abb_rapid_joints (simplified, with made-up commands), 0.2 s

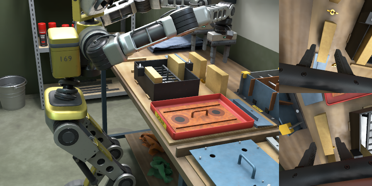R joints 117 21 -117 62 -60 88 124, 554 -161 154, 1 0 -100, -100 -1 -1, 48. L joints 111 1 -109 47 -62 92 -46, 552 24 152, 0 0 -100, -100 -1 0, 48. Torso joints 335. Base. Camera -150 -1295 601, 27 86 -43, 96 -29 2
T_ROB_R: MoveAbsJ [117.3,20.9,-117.1,62.4,-60.2,88.0,124.2], v10, fine, tool0;
T_ROB_R: g_MoveTo 47.8;
T_ROB_L: MoveAbsJ [111.3,0.8,-108.5,46.8,-62.4,91.9,-46.2], v10, fine, tool0;
T_ROB_L: g_MoveTo 47.8;
Set_torso [335.1];
Set_base [0.0,0.0,0.0];

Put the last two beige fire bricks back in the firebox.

T_ROB_R: MoveAbsJ [115.9,21.3,-119.8,64.9,-60.1,83.6,124.9], v150, fine, tool0;
T_ROB_L: MoveAbsJ [109.8,1.4,-111.5,49.5,-61.4,88.0,-45.1], v150, fine, tool0;
Set_base [0.1,0.0,0.0];
